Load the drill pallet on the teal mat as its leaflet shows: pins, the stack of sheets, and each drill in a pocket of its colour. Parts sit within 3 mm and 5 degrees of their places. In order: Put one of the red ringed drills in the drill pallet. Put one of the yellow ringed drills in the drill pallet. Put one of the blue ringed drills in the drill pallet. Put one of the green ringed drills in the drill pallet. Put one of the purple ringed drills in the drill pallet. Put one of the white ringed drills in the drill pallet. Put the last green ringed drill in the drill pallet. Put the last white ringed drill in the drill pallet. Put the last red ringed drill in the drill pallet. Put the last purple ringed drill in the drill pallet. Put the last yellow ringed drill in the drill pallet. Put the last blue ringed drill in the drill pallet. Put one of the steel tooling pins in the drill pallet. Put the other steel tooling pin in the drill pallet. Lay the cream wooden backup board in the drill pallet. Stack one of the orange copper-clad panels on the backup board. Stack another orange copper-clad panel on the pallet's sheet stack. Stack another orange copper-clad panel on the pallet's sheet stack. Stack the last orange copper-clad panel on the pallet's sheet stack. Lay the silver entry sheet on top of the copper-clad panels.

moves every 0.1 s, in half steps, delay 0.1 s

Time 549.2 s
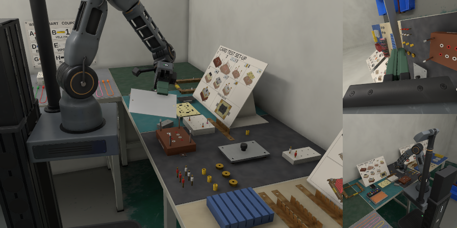C523 R497587495503551414475583549000e450497506

R482504553491464499500
R482502553491462499500
R483502555491462499500
R483504555491462499500
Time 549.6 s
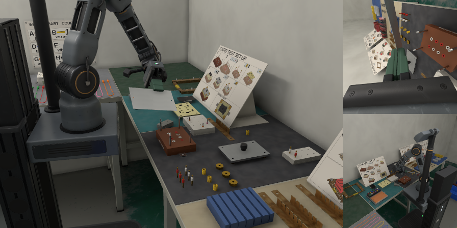C523 R493588507527545415464587534000e446498511

R483504555490462497500
R481504557490462497500
R482504559490462497500
R481504561492462496500
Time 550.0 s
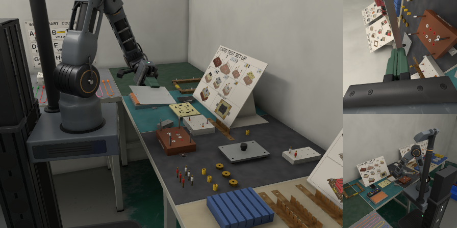C523 R489589519551539423458589517000e441498517

R478504567494462496500
R474504572498460494500
R475504574497460492500
R473504577497460492500
